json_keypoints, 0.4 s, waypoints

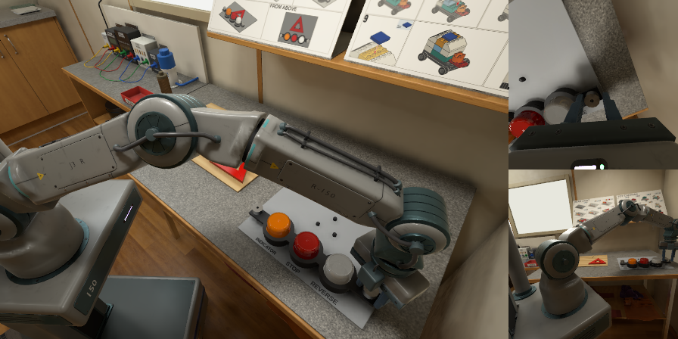R 743 -69 832, -1 0 -100, 49 -87 0, 35. Base. Camera 559 -288 1355, -7 73 -68, 100 5 -5
{"arm": {"points": [744.1, -69.5, 952.4, 729.6, -45.4, 832.6, 756.9, -93.4, 832.3]}, "base": [0.0, 0.0, 0.000]}

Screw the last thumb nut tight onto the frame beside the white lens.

{"arm": {"points": [743.1, -68.2, 951.7, 715.6, -61.8, 831.9, 769.2, -74.9, 831.6]}, "base": [0.2, 0.0, 0.000]}
